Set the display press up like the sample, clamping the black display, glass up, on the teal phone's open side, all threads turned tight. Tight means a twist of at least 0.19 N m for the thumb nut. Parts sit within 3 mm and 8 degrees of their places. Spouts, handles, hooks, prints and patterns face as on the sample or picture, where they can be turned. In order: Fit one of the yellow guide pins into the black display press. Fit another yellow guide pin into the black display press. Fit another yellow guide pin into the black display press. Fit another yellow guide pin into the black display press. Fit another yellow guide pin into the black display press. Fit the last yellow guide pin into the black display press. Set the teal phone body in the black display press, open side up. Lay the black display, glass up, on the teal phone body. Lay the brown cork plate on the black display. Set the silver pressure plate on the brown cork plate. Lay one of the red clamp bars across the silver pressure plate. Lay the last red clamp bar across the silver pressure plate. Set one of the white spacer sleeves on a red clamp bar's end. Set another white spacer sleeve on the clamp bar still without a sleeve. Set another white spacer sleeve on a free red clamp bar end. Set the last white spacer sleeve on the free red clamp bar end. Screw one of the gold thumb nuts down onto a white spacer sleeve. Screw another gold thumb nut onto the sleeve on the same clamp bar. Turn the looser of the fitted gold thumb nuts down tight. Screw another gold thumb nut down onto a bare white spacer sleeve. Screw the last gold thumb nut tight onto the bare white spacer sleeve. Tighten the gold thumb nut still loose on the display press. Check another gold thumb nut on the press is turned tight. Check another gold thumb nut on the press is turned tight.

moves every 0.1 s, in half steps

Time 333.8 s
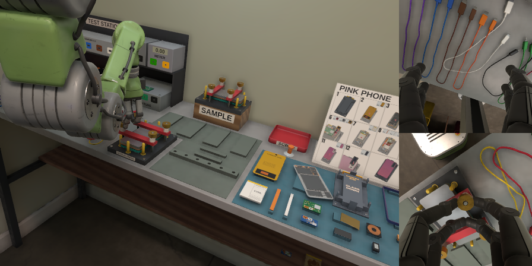C528 R457605455500600500443500582018t517483645i518518646m482505642r482495642e456565381 L369588517500600500600500495126t518574647i518426647m482426647r482574647e371540441

hold
hold
R501496498500506500500t501525488i500464480m500476484r500525484
R501496498500510500500t501509497i500486496m500491496r500509496
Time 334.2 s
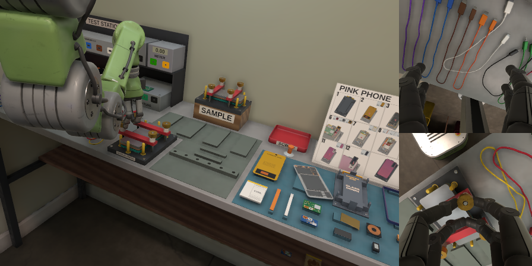C528 R457605455500600500443500582019t517483645i518518646m482505642r482495642e456565381 L369588517500600500600500495126t518574647i518426647m482426647r482574647e371540441

R501496498500512500500t500499500i500500501m500500501r500500501
Ri500501500m500501500r500499500
R501498498500508500500t501499499i500501499m500501499r500499499
R499498496t501499499i500502499m500501499r500499499
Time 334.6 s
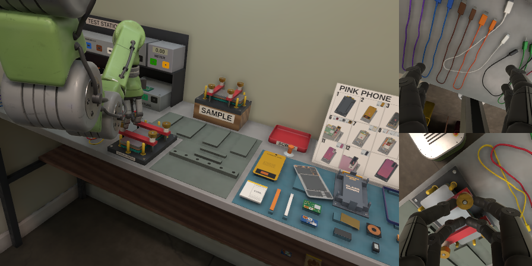C528 R458604455500600500448500586024t516480646i518520647m482507643r482493643e456565381 L369588517500600500600500495126t518574647i518426647m482426647r482574647e371540441

R499484496500504502500t501495500i500505500m500507501r500493501
R503466495t501494501i500506500m500513503r500487503
R517438487500500500500t501494500i500503500m500514503r500486503
R533420477t501498501m500511503r500489503
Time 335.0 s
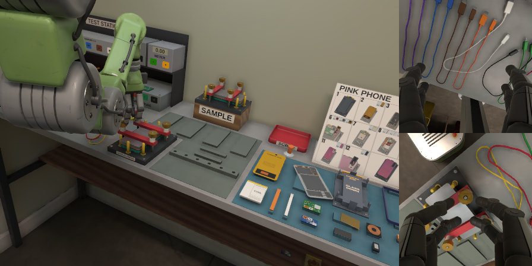C528 R459598454500600500450500586035t518474646i518525646m482517645r482483645e457562381 L369588517500600500600500495126t518574647i518426647m482426647r482574647e371540441

R555424465500498500500t501501500m500507502r500493502
R571444455500496500500
R584470448
R588488447498496500500
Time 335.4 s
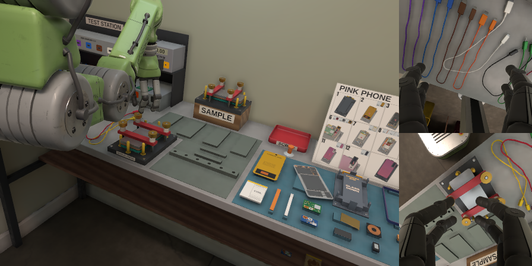C528 R473586446500600501448499585034t519475646i518525646m482524646r482476647e461552375 L369588517500600500600500495126t518574647i518426647m482426647r482574647e371540441

R590498446m500501500r500499500
R588500447500496498500
R588500447500496498500
R588500447
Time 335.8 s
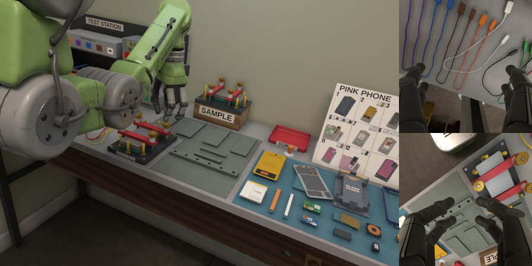C528 R491585436500600501446499584034t519475646i518525646m482525646r482475647e466551368 L369588517500600500600500495126t518574647i518426647m482426647r482574647e371540441

R584500450500498498500
R573500455500496498500
R553500466
R533500477
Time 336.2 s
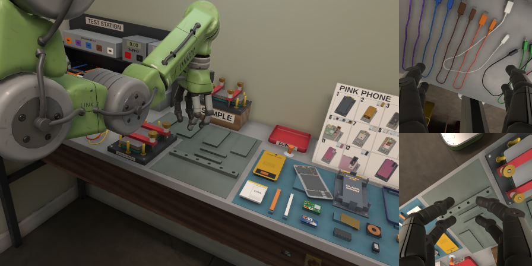C528 R506585427500600501444499583034t519475646i518525646m482525646r482475647e470550364 L369588517500600500600500495126t518574647i518426647m482426647r482574647e371540441

R515500488
Re499466494
hold
hold
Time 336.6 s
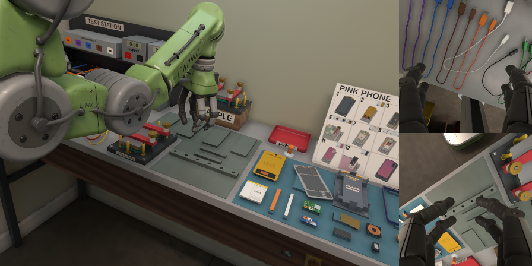C528 R508586426500600500444500583034t519475646i518525646m482525646r482475647e471550364 L369588517500600500600500495126t518574647i518426647m482426647r482574647e371540441

R500498498
hold
hold
hold
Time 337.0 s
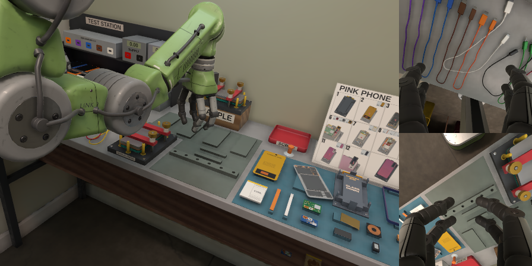C528 R508586426500600500444500583034t519475646i518525646m482525646r482475647e471550364 L369588517500600500600500495126t518574647i518426647m482426647r482574647e371540441

hold
hold
hold
hold
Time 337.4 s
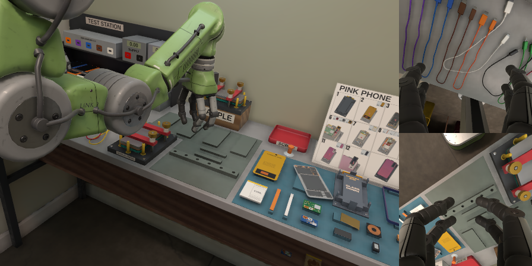C528 R508585426500600500444500583034t519475646i518525646m482525646r482475647e471550364 L369588517500600500600500495126t518574647i518426647m482426647r482574647e371540441

done
